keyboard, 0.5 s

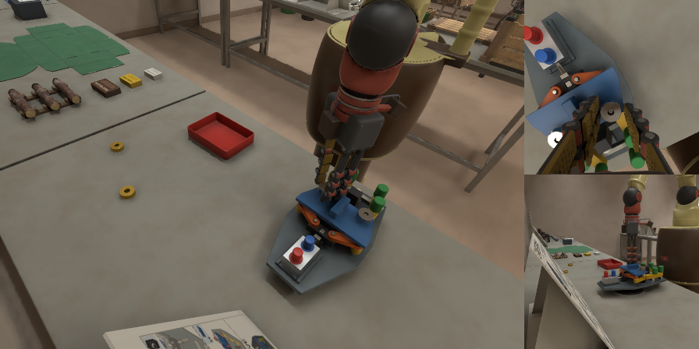R 161 386 378, 0 100 0, -34 0 94, 35. Base. Camera 504, 6 70 71, 100 -8 0

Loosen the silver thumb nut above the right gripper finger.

> a1 f1 e58
